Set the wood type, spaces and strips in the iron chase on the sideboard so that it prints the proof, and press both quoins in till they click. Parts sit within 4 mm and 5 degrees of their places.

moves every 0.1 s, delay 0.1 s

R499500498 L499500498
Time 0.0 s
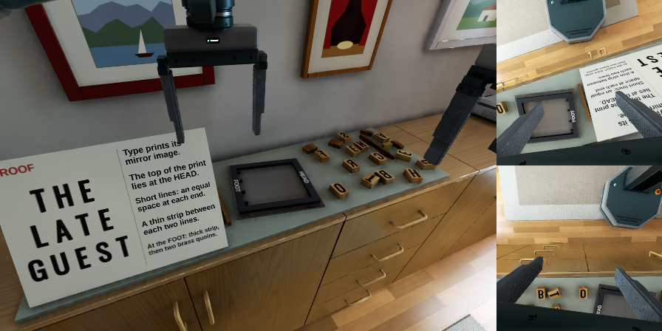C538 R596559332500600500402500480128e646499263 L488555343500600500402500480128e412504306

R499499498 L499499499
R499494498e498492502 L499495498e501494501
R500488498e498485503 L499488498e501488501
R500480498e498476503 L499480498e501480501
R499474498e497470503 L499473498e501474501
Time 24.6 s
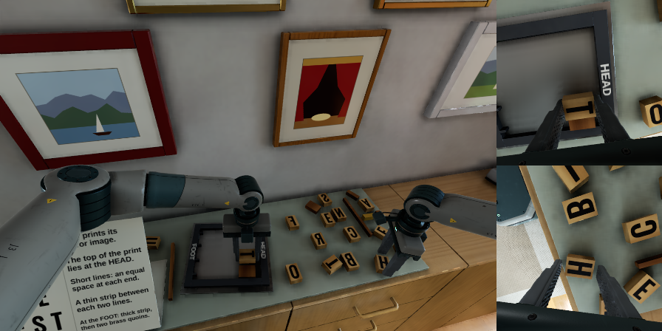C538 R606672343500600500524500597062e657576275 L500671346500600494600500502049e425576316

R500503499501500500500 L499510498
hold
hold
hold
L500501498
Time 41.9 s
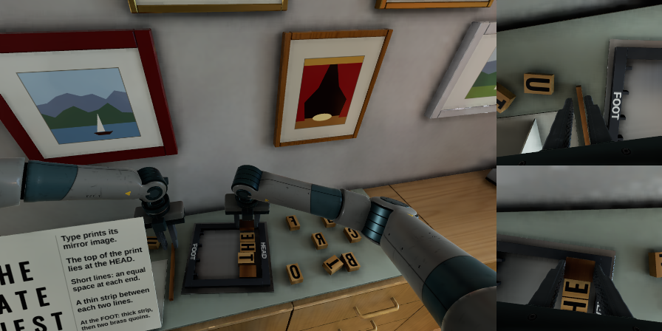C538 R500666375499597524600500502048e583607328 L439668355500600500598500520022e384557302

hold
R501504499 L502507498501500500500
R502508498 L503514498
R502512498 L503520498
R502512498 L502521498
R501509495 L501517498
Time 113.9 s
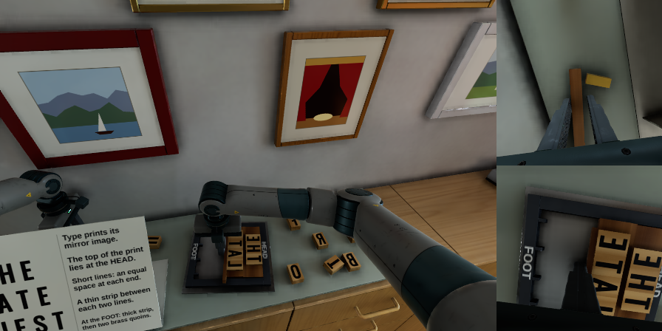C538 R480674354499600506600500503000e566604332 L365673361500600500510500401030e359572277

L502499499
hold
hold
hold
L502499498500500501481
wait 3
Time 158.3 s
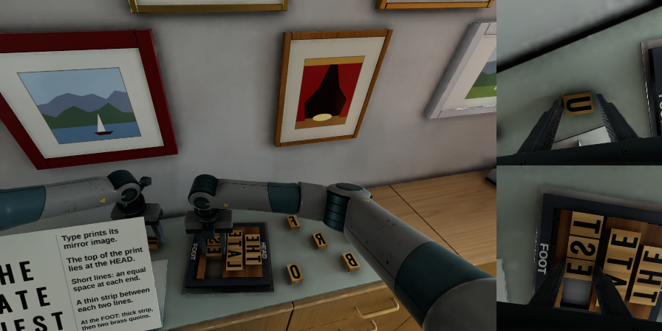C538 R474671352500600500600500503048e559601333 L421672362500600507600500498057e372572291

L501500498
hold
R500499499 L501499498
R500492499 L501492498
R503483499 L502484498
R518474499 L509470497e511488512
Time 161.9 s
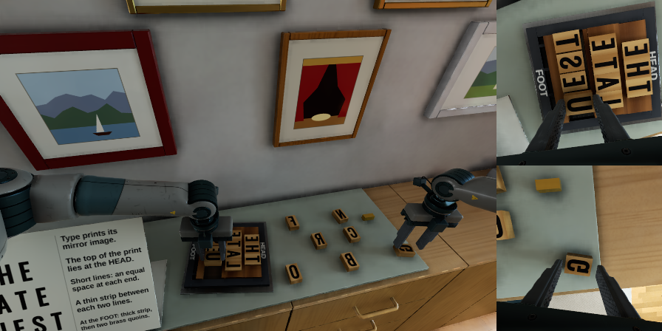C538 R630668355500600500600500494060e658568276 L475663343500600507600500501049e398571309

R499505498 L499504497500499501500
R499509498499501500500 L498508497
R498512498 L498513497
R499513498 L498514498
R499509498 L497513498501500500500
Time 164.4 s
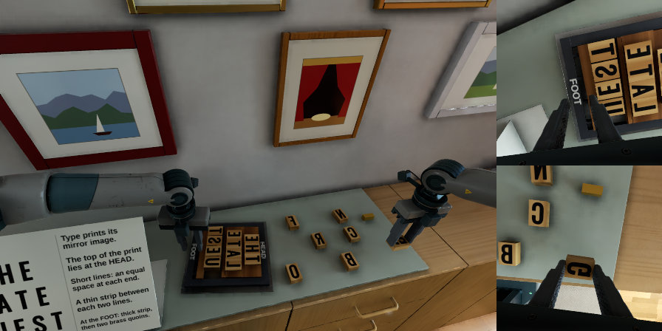C538 R616659354501600500598499521048e658566277 L455663352499600504600501496036e388569304

R435501489500461501500 L415503514499507500500e468500478
R435501489500461501500 L414502505499507500500e466501474
R434500488500461501500 L413501498500507500500e465500471
R434500488500461500500 L412501494500507500500e467503470
R434501489500461500500 L412502492501506500500e470503471
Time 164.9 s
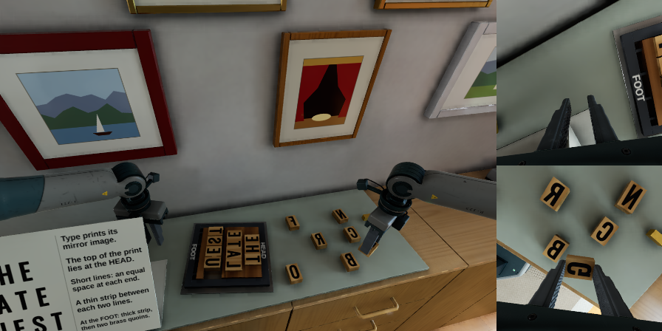C538 R592659350500600500574500567048e653572286 L423664357499600503599501487030e372567292

R434501490500461500500 L412502491501506500497e472504470
R434501489499461500500 L412502491501506500500e476504472
R434501489499461500500 L414502491500506499500e481507475
R434501489500461500500 L415502491500506499500e486506481
R434500489500461501500 L428505492500505500500e493509488
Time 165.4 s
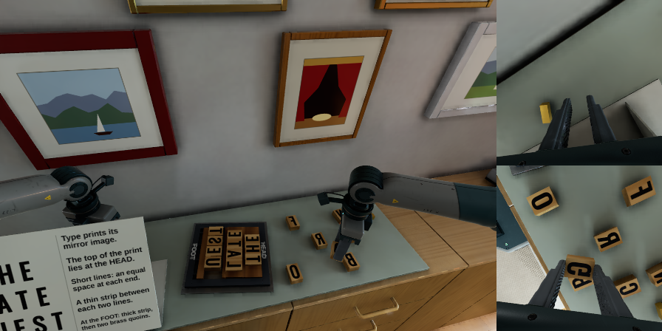C538 R567660347501600500531500595048e643579300 L391664354500600503598500479027e357565277

R435501489500461501500 L448511493
R435501489500461501500 L470513495
R435501489500462500500
R435501489500462500500
R435501489500461500500
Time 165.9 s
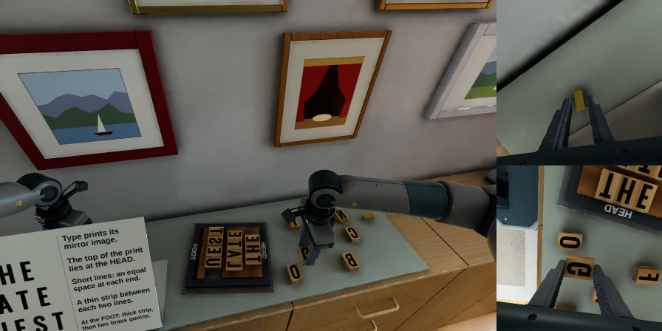C538 R542660343500600500480500598048e627586314 L374668353501600503597500475027e353567269

R435500489500461500500e435508539
R435501489500461500500
R435501489500461500500
R435501489500461501500
R435501489500461501500
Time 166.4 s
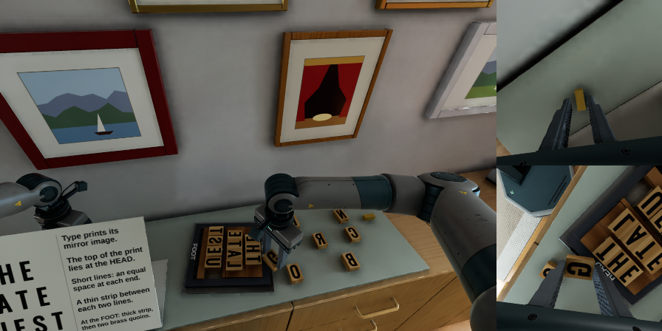C538 R515660339501600500430501572048e601589330 L374668353500600503597500475027e353567269

R435501489500461501500
R435500488500461500500
R435500488500461500500
R436500489501462500500
R438501489500463501500
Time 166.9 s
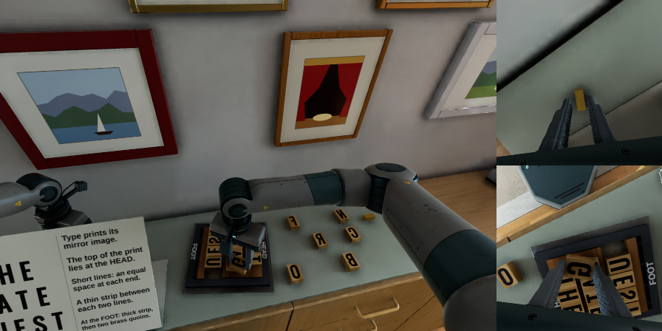C538 R490660336501600500404501528048e575589337 L374668353500600503597500475027e353567269

R448505491500469501500
R463510493500477501500
R479513495
hold
R497506497
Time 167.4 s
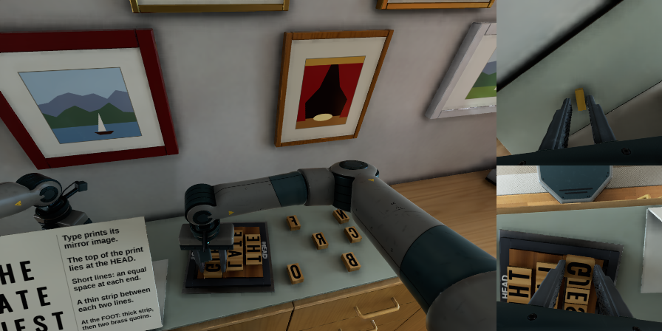C538 R476663334500600500400500499048e562589338 L374668353500600503597500475027e353567269

hold
R501501498500499500500
hold
hold
hold
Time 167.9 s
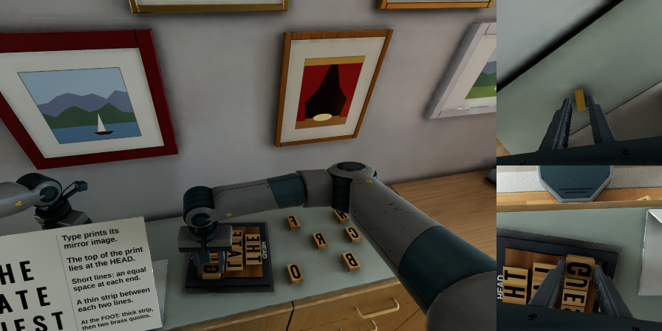C538 R475663333500600500400500497048e561589338 L374668353500600503597500475027e353567269

R502504499 L502504498500500500500
R503506499501500500500 L502508497
R502509499 L502512497
R502510499 L502513498500499500500
R501508501 L502510498
R501505504
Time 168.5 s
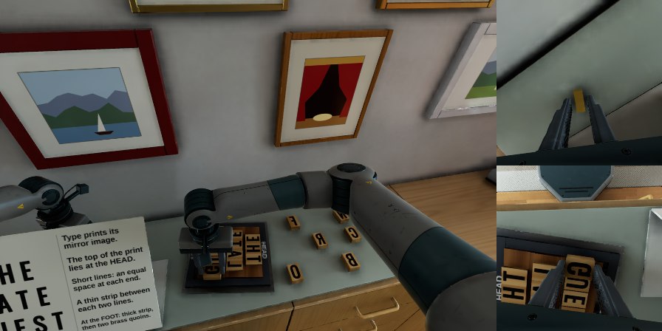C538 R476666334500600500400500497048e561591338 L375671352501600503597500476027e354569270

R501502507 L501502498
R501500508
R501500506
hold
R501503500
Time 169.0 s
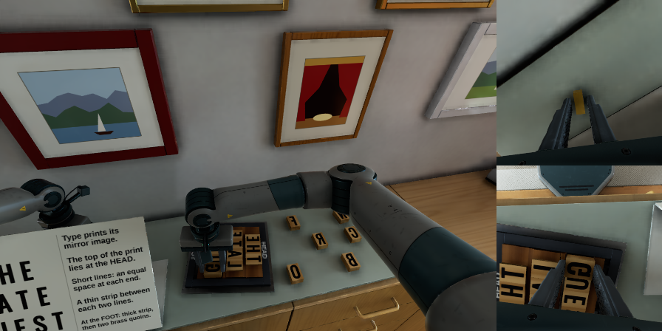C538 R476667336500600500400500497048e561590338 L375672352501600503597500476027e354569270

R501506499
R500508499
R498509499
R498510498
R499510498
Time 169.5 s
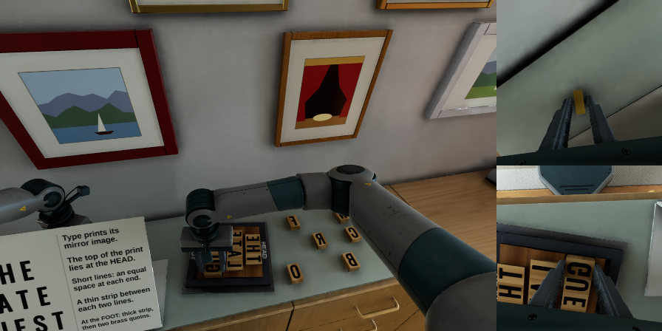C538 R475668336500600500400500497048e561591338 L375672352501600503597500476027e354569270

R500508498
hold
hold
hold
R500502499500500500510 L501500498500500500481
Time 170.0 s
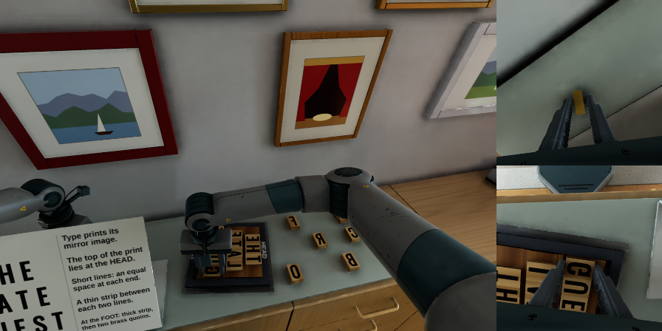C538 R475671336500600501400500498048e560593337 L375672352501600503597500476027e353569270

R500502499500500500503
hold
hold
R501496498 L501496498
R501488498 L501489498
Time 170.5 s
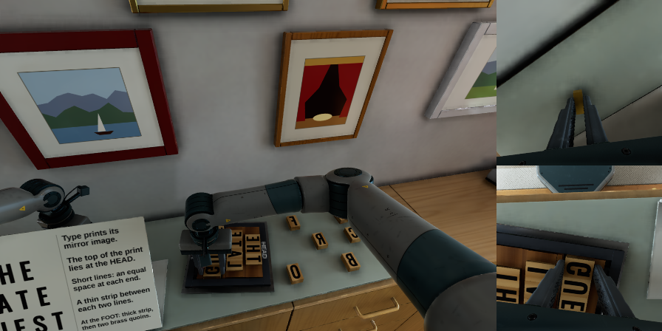C538 R475671336500600500400500498051e560593337 L375672352501600503597500476015e353569270

R508479501500502500500 L505476499
R521471506500506500500 L514462501500499500500
R539473512500510500500 L527460502500498500500
R555482518500515500500 L542470503500497500500e519491530
R567492522500518500497 L552483505500496500500
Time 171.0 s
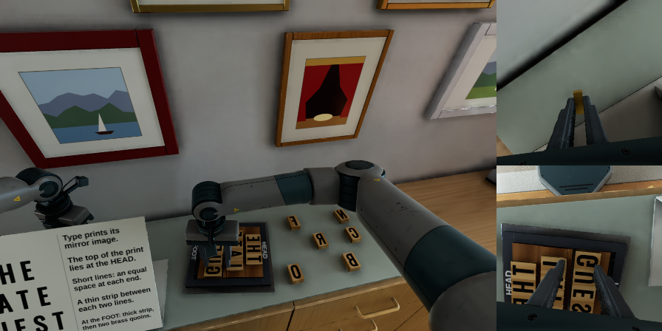C538 R481663339500600501400500504051e565588338 L379662353501600504597500477015e353565269

R572499525499520500500 L557494506500495500500
R573501526500521500500 L558498507500495500500
R573502526500522500500 L558500505500495500500
R573502526500522499496 L559501505500495500500
R574502526500521499500 L560500505500495500500
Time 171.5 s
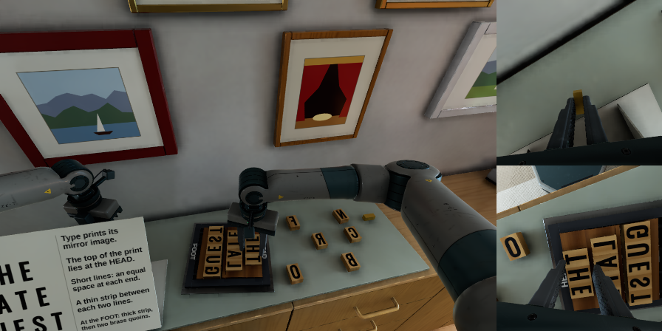C538 R510662350500600500406500533044e595585333 L402659356501600504599500484015e360563279

R574502526500521499500 L561500506500495500500
R574502526500521500500 L563500507500495500500
R574502526500521500496 L565501508500495500500e546509543
R573502526500521500500 L568501509501494500500e551508545
R574502526500522500500 L571501510501494500500
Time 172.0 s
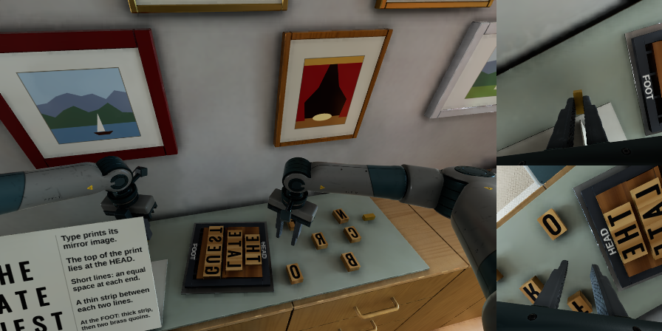C538 R538662360500600500418500558040e617582323 L425660359501600504600500491015e371564291

R573502526501522500500 L575500512500494500500
R573502526501522500497 L576501513500494500500
R573502526500521499500 L576501513500493500500
R573502526500521499500 L565505511500494500500
R572501526500521499500e511494491 L546510507
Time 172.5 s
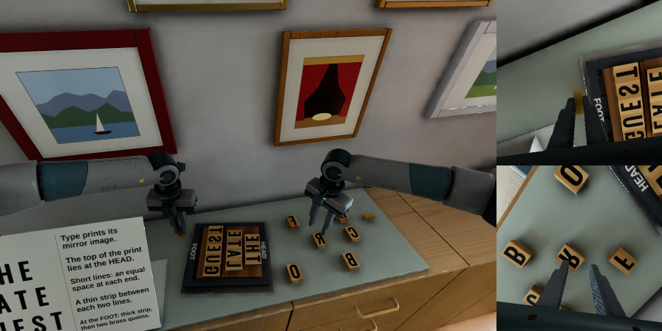C538 R562663370500600500436500577037e629579314 L450660364500600503600500499015e386565303

R572501525501521499496 L526513503
R572501525501521499500
R571501525501521500500
R572501525501522500500
R572501526501521500496
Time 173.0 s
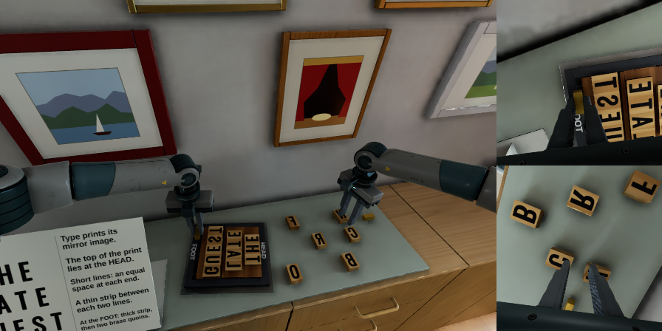C538 R590664380500600500460500591033e637576307 L460663366500600503600500501015e396569308

R570502525501521499500
R558506520500517499500
R541511513500512499500
R523512507
R510509502501503499500
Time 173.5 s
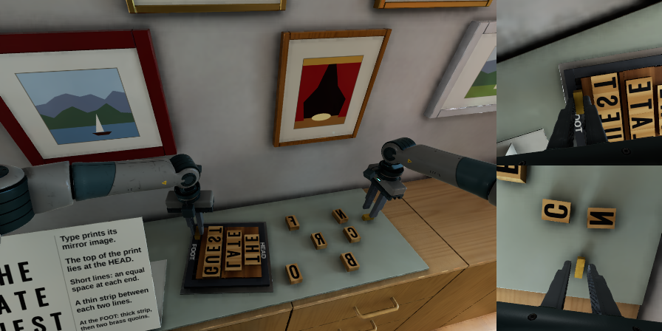C538 R613666389500600499482501598029e639576305 L459663366500600503600500501015e396569308

R503505500501501499497
hold
hold
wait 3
R498504498 L499504498500499501500
R497508498 L498508497
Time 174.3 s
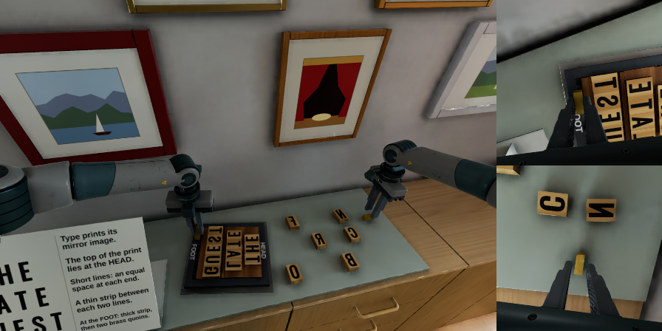C538 R615668389500600500483500599026e639577305 L460663366500600503600500501015e396569308

R497512498500500501500 L498511497
R498512498 L499512498
R499509498 L502509498
L505506498
L508502498
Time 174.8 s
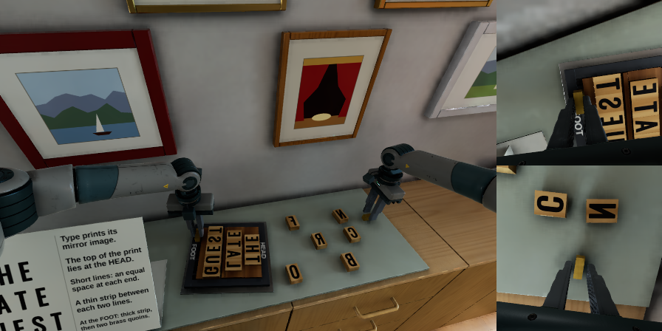C538 R614672389500600500483500599026e638579305 L460667366499600503600501502015e398571308

L508501498
L505503498
L501506498
L499510498
L499512498
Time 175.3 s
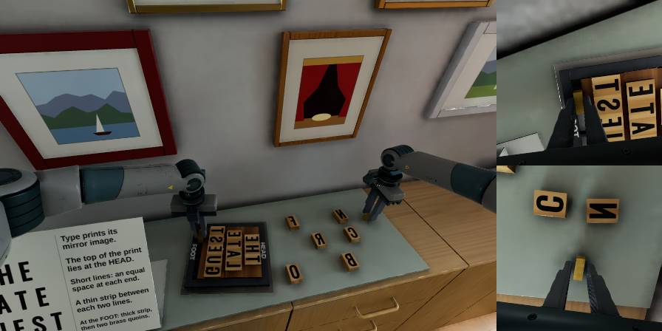C538 R614672389499600500483500599026e638579306 L461668366499600503600501502015e399572309

L499511498
L499510498
L500510498
L500512498
hold
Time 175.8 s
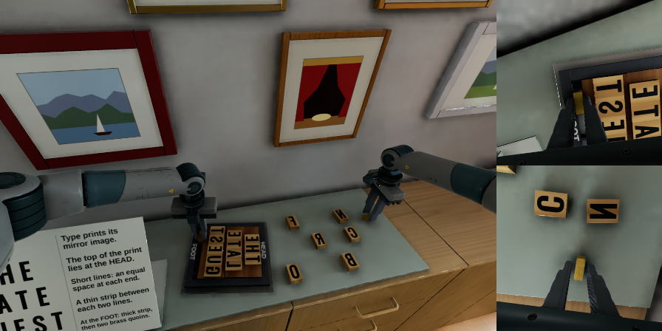C538 R614672390499600500483500599026e638579306 L461671366499600504600501502015e399574309

hold
L500511498500500499500
hold
hold
hold
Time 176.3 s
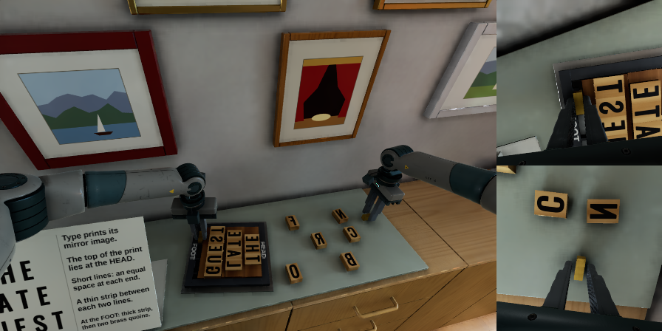C538 R614672390499600500483500599026e637579307 L461671367499600504600501502015e399574310

L500505498
R499500499501501500482 L500502498500500500510
L500501498500500500505
L500500497
R500500498500500499500
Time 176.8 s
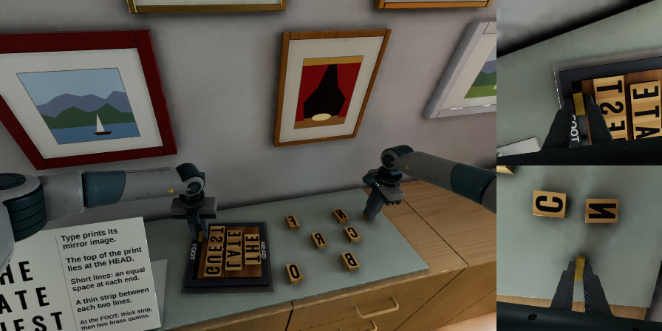C538 R614672390499600500484499599015e638579306 L461671366500600503600500502020e399574309

R500498498 L500499497
R500491498500500499494 L500492497
R498481497500499500500 L499482496
R487467494500496500500 L499465486
R473459490500493500500 L499453472
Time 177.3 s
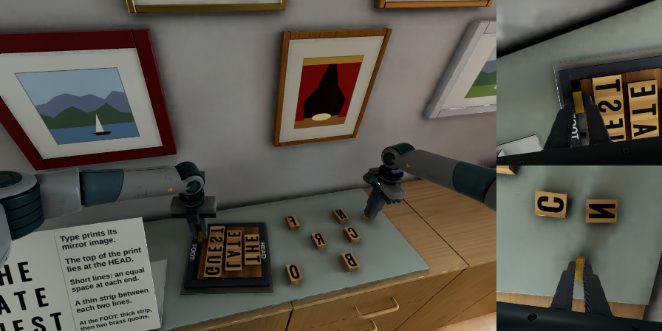C539 R614669389500600500484500599015e638578305 L461668365499600503600500502020e399573308

R452465484500488500500 L499447454e481472494
R437478478500484500500 L498448440499499500500e477469491
R427490475500480500500e475504526 L496449432e474471489
R422498473500479500500 L494451429e473472486
R421500473500478500500 L486451429498500500500
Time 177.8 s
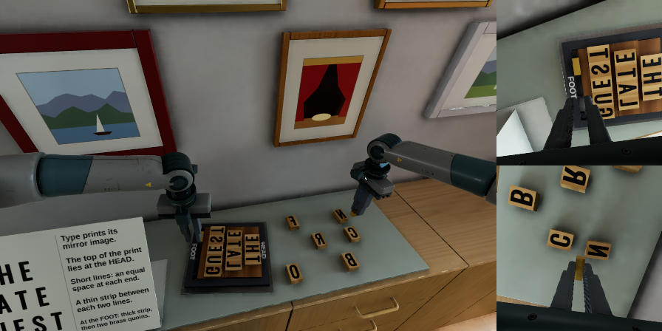C538 R594659383500600500466500594015e639574306 L461649348500600504600500503020e389560305

R420500473499479500500 L478451431497500500500
R420500472499479500500 L465451436
R420500472499479500500 L455453442497501500500
R419500472500478500500 L446456450
R419501472500478500500 L443460458497501500500e453482451
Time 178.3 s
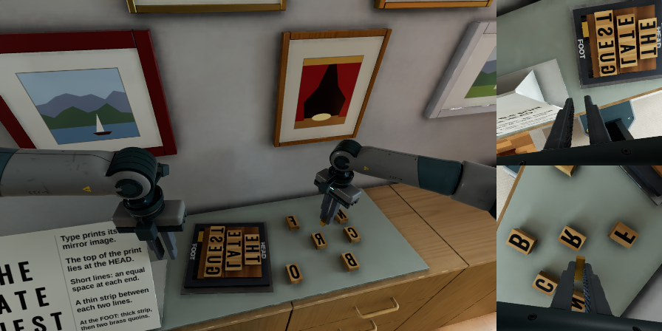C538 R561659373501600500439500579015e628577316 L448628322500600503600500502020e369546290

R420500472500478500500 L450469468e462486457
R420501472500479501500 L462477477
R421500473500479501500 L478487486
R421501473500479501500
R421501473499479501500
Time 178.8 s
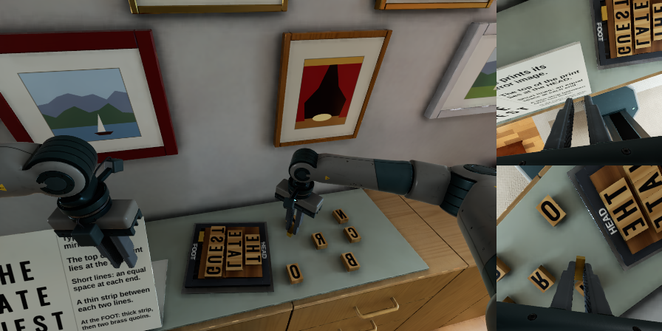C538 R534659364500600501421500561015e615581325 L435620314500600501600500502020e358542277

R421501472499478500500 L500500498
R421500472500478500500
R420500472500478500500
R420500472501479501500
R421500472500479501500 L501500498
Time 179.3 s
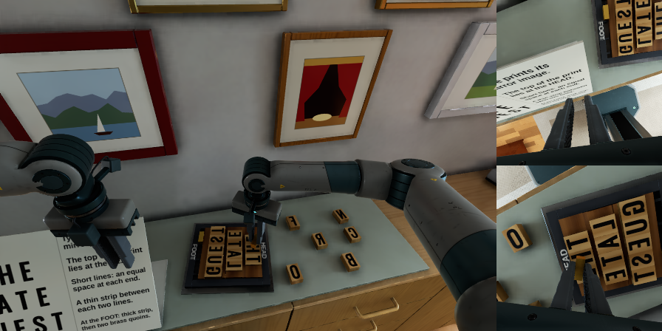C538 R501660353500600500406500533015e586585336 L434619314500600500600500502020e358541276

R421500472500479501500
R421500472500479500500
R423501472500479500500
R428502474501480500500
R444507480501485501500
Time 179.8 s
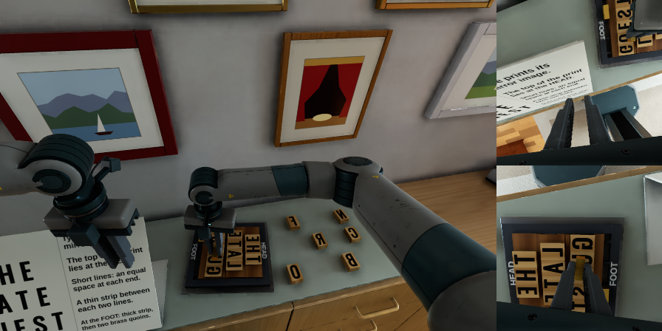C538 R474660345501600500400501509015e563586339 L434619314500600500600500502020e358541276

R463512486501490501500
R482512492
hold
hold
hold
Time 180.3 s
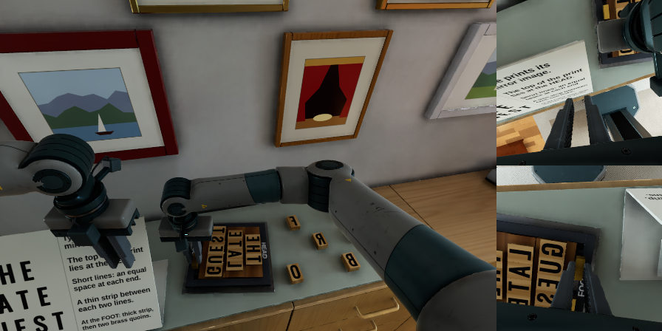C538 R462663341500600500400500498015e548588338 L434619314500600500600500502020e358541276

hold
hold
hold
hold
L503500498
hold
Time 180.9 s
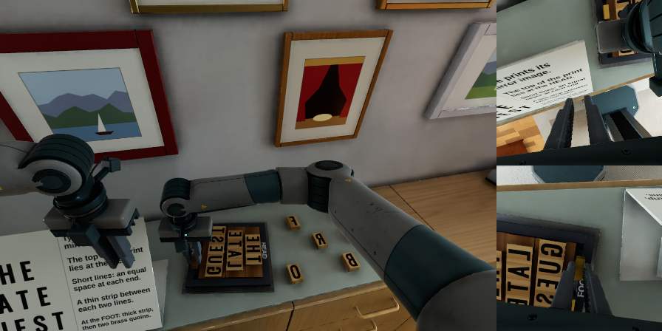C538 R462663341500600500400500498015e548588338 L434619314500600500600500502020e358541276

L503500498
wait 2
R503504498
R504509499499499500500
R505514499
R504517499
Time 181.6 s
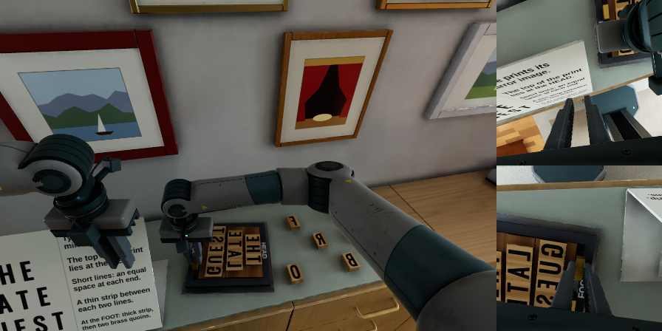C538 R462665341500600500400500497015e548589338 L435619314500600500600500502020e358541276

R502517499500500500500
R502516499
R501513498
R501511498
R501510498
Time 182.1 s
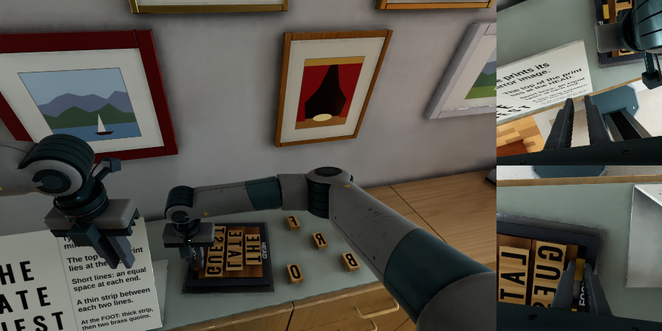C538 R463671341500600500400500497015e548592337 L434619314500600500600500502020e358541276

R501511498
hold
hold
hold
R502505498
R501501498500500500510
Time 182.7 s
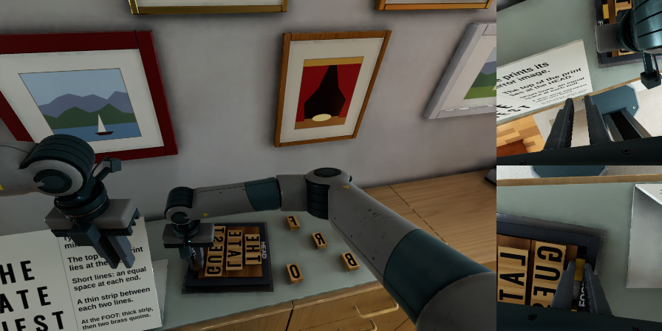C538 R462671341500600500400500497015e548592337 L434619314500600500600500502020e358542277

R501500498500500500505
hold
R501499498
R502498498
R502492498
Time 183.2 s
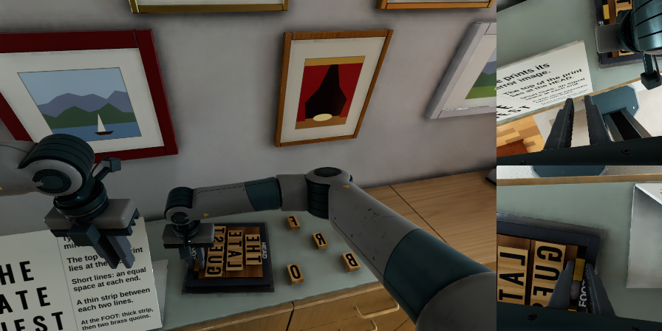C538 R463671341500600500400500497020e548592336 L434619314500600500600500502020e358541276

R501483500
R499467506
R498452513
R496442520
R495439523
